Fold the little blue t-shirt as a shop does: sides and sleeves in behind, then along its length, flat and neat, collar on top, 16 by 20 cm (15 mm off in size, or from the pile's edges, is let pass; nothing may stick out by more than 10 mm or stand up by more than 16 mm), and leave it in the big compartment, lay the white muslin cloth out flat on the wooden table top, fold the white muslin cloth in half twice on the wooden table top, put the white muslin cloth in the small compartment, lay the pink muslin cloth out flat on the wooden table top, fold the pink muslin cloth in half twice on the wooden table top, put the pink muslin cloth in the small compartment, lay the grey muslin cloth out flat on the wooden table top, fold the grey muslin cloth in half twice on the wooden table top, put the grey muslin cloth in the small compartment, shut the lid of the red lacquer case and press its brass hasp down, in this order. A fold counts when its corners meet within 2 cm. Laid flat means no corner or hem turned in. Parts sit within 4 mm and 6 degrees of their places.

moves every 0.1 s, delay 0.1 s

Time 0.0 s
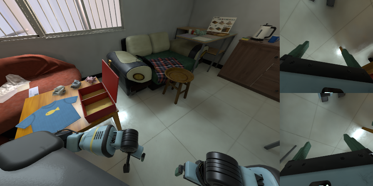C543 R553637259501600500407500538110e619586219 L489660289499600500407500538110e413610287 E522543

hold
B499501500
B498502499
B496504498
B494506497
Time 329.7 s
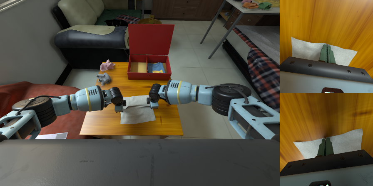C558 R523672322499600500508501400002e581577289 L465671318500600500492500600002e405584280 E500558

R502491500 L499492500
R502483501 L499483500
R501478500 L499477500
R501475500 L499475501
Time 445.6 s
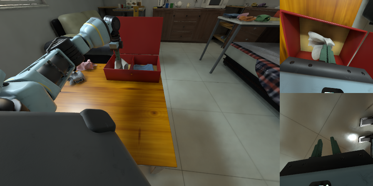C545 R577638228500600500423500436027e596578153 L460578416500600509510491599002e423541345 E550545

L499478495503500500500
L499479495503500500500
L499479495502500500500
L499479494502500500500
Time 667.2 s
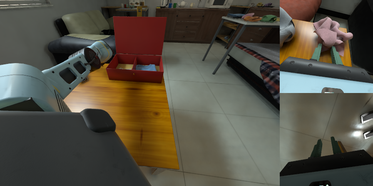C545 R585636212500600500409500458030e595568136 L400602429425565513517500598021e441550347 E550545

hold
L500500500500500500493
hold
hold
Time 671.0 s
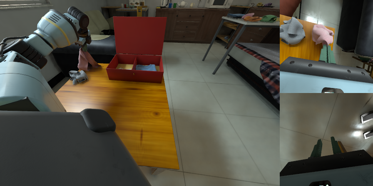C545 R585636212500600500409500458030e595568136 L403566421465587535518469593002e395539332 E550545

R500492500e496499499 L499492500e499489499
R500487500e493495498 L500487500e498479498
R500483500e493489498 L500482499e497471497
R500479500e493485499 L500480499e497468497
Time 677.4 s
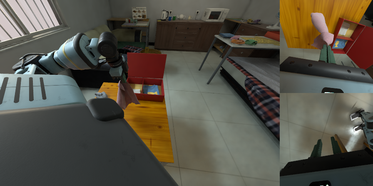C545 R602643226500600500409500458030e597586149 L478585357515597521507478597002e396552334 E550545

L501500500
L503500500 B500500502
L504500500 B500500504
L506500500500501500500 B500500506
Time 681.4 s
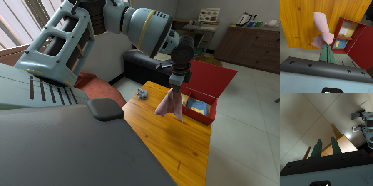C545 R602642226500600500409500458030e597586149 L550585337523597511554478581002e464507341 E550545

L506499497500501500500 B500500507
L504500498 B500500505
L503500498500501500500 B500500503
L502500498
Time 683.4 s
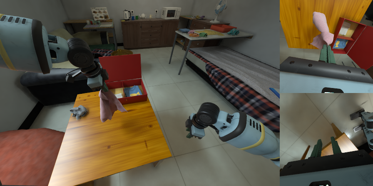C545 R569642305500600500473500404030e624586251 L454585338507597524475478594002e394507277 E500545

hold
hold
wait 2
R494497501501500503500
R487494502502500506500
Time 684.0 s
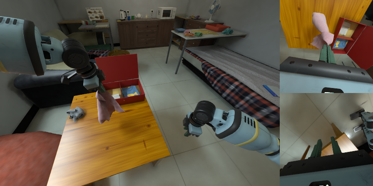C545 R568642306499600500474500403030e624586252 L453585337507597525474478594002e394507275 E500545

R480490503503499510500
R473487504505499514500
R469486505505500516500
R468486506505499517500
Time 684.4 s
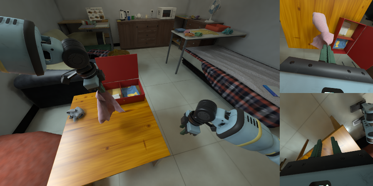C545 R558638307482598506474501403030e624587251 L453585337507597525474478594002e394507275 E500545

R468486506506499517500
R468487506506500517503
R468487507506499517500
R469488507506499517500
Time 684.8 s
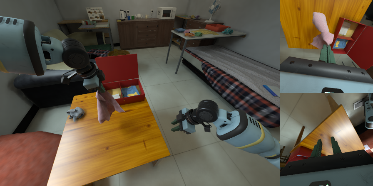C545 R543632310458590514475503403033e622590250 L453585337507597525474478594002e394507276 E500545

R469489507506500517500
R469490507506499517500
R469491507505499517500
R470491507506500517500
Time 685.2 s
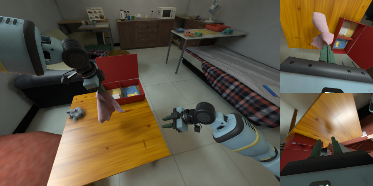C545 R530627313436574520475505403033e618596249 L453585337507597525474478594002e394507276 E500545

R470492507506500517500
R470493508506499517500
R470494508506499517500
R470495508506500517500
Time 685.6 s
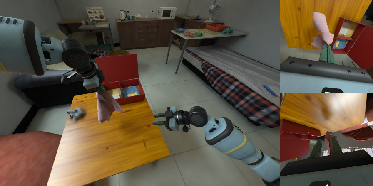C545 R516624316419554525475507403033e611604247 L453585337507597525474478594002e394507276 E500545

R471495508505500518500
R471496508504500518500
R471496509503501518500e472518498
R472497509502501517500
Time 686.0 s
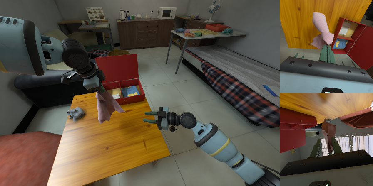C545 R503622320408529528473507404033e600612245 L453585337507597525474478594002e394507276 E500545

R474498508501501517500
R476499508501501516500
R481499506501501512500
R487499504500501508500
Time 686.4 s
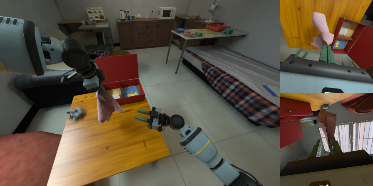C545 R492621323404505529471501404033e585619243 L453585337507597525474478594002e394507275 E500545

R494499502500500504500
hold
hold
hold
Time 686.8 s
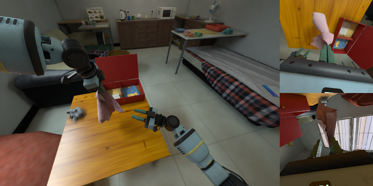C545 R489621324404500529471500404033e582620243 L453585337507597525474478594002e394507275 E500545

R496501501
R492501503
R487501504
R483501505
R481502507
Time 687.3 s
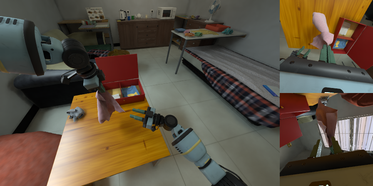C545 R485621325404500529471500404033e578620245 L453585337507597525474478594002e394507275 E500545

R480502507
R481501506
R482501506e488498509
R486502504e491498507
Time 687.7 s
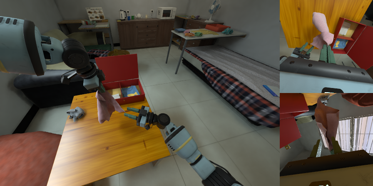C545 R476622328404500529471500404033e571620249 L453585337507597525474478594002e394507275 E500545

R491500503e493498504
R496500502e497499502
Re499500500
hold
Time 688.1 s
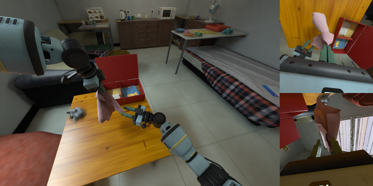C545 R473622330404500529471500404033e569619251 L453585337507597525474478594002e394507276 E500545

hold
R500500499500500500493
hold
hold
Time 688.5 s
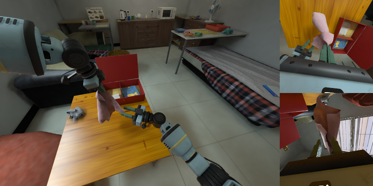C545 R473622329404500529471500404026e569619250 L453585337507597525474478594002e394507275 E500545

hold
R500500500500500500491
hold
hold
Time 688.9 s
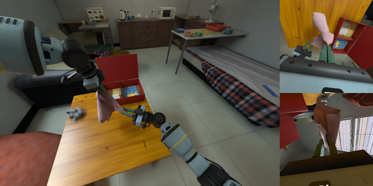C545 R473622329404500529471500404017e569619250 L453585337507597525474478594002e394507275 E500545

hold
R500500500500500500492
hold
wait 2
R500500500500500500495
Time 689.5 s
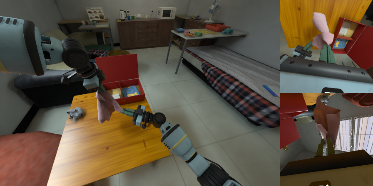C545 R473622329404500529471500404008e569619250 L453585337507597525474478594002e394507275 E500545

hold
hold
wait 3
R501496500499500498500 L500500499
R501492500498499494500 L498500499501500499500e494506499
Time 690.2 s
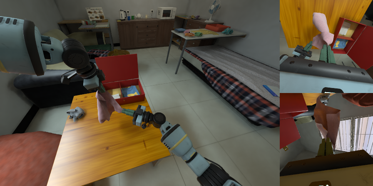C545 R473621329404502529471500404002e570619251 L453585337507597524474478594002e394507275 E500545

R502486501498498490500 L497501498e489510498
R503482500497497487500 L495502497501499498500e489509497
R505479500496497485500 L495501497501499498500e490505495
R505479499496497485500 L495501496501499498500
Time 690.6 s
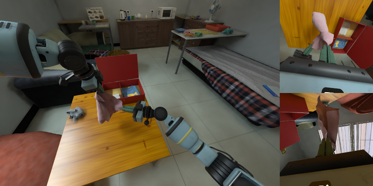C545 R475614330405520525474501403002e581610262 L451585336509596526473477594002e389510274 E500545

R504478500496497484500 L495501496502499498500
R504478500496497484500 L494501496502499498500
R505478500496497484500 L494501497501499498500
R505479500496497484500 L495501497501499498500
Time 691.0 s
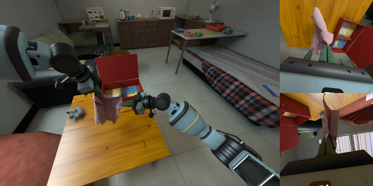C545 R477604330412544520478501402002e585598274 L448586335512595529471476593002e385511271 E500545

R505479500496497485500 L495501497502499498500
R504480499496497486500 L495501497502499498500
R503485499497497489500 L496501497501499498500
R502490500499498492500
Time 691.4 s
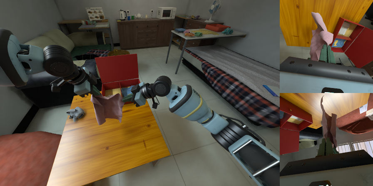C545 R479596330422561514482500402002e583587283 L446586333514594531469474592002e382512269 E500545

R501495500 L499500499
hold
hold
hold
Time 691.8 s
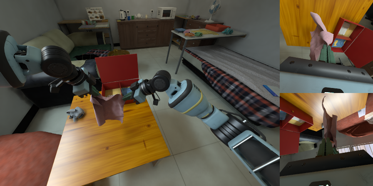C545 R479595330424564514483500402002e582585284 L446586333514594531469474592002e382512268 E500545

R500498500499499498500 L500501500500500500510
R501495500499497496500 L500501500500500500529
R502492501499495493500 L500500500
R503491501499493491500 L500500500500500499517
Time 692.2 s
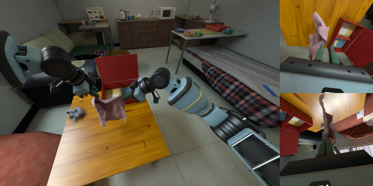C545 R480593330428569510487500401002e580581287 L446586333514594531469474592031e382512268 E500545

R504489501500492489500 L497500499501499495500
R504488500500492487500 L493501496502498491500
R504487501500492485500 L486502492503498488500
R505487501501492484500 L479502489503498487500
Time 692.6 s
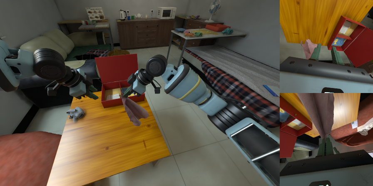C545 R481588331442581502499501400002e575570292 L443587331524591534464476590035e374517262 E500545

R506487501501492484500 L475503487503498486500
R507487501501492485500 L474504485503498486500
R507488501501492485500 L475505484503498487500
R507489502501492485500 L478506484503498487500
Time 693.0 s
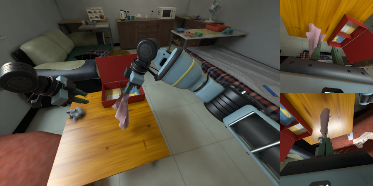C545 R485582332463593497511501401002e567558296 L431588325541582539457480588035e361529245 E500545

R507490502501493487500 L484508485502498486500
R507491502502494488500 L489510487503499484500
R507493502502494490500 L493515487503499483500
R507494502502494491500 L494520485503500483500
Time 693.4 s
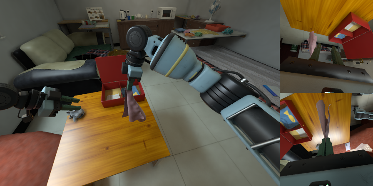C545 R488578333480598496521500402002e561549297 L426593319558569543451487586035e355541230 E500545

R507495502502495492500e495485500 L496523485503500484500
R507496502502496493500e499481500 L498524486503499485500
R506497501502496494500e499484500 L499520489503499489500
R504498501501497496500e498490500 L499514493502500493500
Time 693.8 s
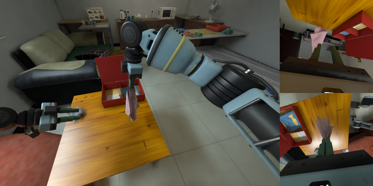C545 R491577333492600498528500404002e560542297 L425603313571553547448494585035e354547222 E500545

L500507497501500496500
L501502499
hold
hold
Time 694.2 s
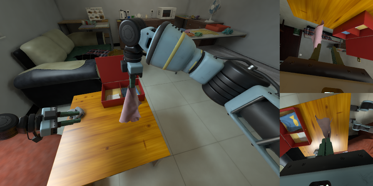C545 R491576333493600498529500404002e559541297 L425605312572550547448495585035e354547222 E500545

hold
hold
hold
hold
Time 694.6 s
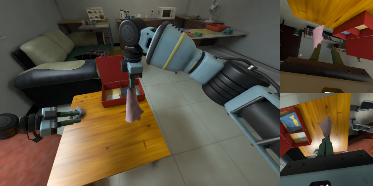C545 R491576333493600498529500404002e559541297 L425605312572550547448495585035e354547222 E500545

hold
hold
hold
hold
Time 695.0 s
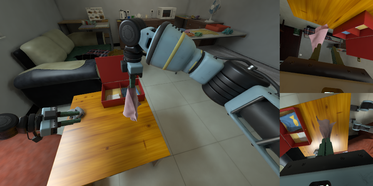C545 R491576333493600498529500404002e559541297 L425605312572550547448495585035e354547222 E500545

hold
hold
hold
hold
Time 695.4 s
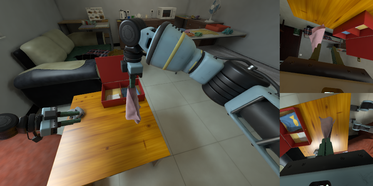C545 R491576333493600498529500404002e559541297 L425605312572550547448495585035e354547222 E500545

hold
hold
hold
hold
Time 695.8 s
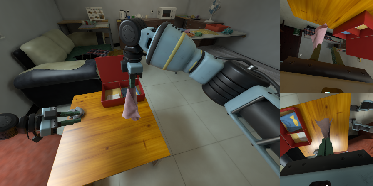C545 R491576333493600498529500404002e559541297 L425605312572550547448495585035e354547222 E500545

hold
hold
hold
hold
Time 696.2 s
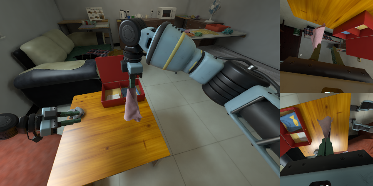C545 R491576333493600498529500404002e559541297 L425605312572550547448495585035e354547222 E500545

hold
hold
hold
hold
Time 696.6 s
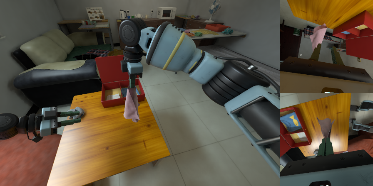C545 R491576333493600498529500404002e559541297 L425605312572550547448495585035e354547222 E500545

hold
hold
hold
hold
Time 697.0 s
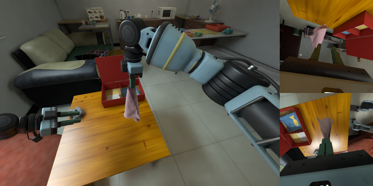C545 R491576333493600498529500404002e559541297 L425605312572550547448495585035e354547222 E500545

hold
hold
hold
hold
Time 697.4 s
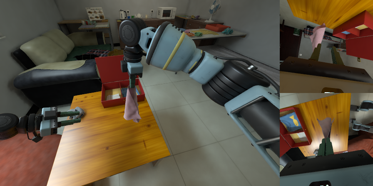C545 R491576333493600498529500404002e559541297 L425605312572550547448495585035e354547222 E500545

hold
hold
hold
hold
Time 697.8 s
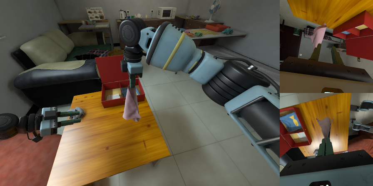C545 R491576333493600498529500404002e559541297 L425605312572550547448495585035e354547222 E500545

hold
hold
hold
hold
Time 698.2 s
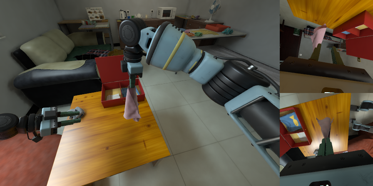C545 R491576333493600498529500404002e559541297 L425605312572550547448495585035e354547222 E500545

hold
hold
hold
hold
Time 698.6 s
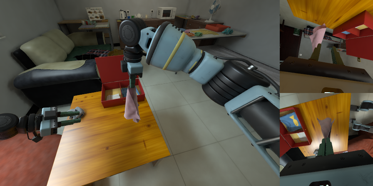C545 R491576333493600498529500404002e559541297 L425605312572550547448495585035e354547222 E500545

hold
hold
hold
hold
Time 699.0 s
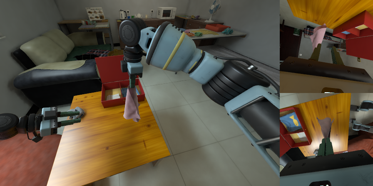C545 R491576333493600498529500404002e559541297 L425605312572550547448495585035e354547222 E500545

hold
hold
hold
hold
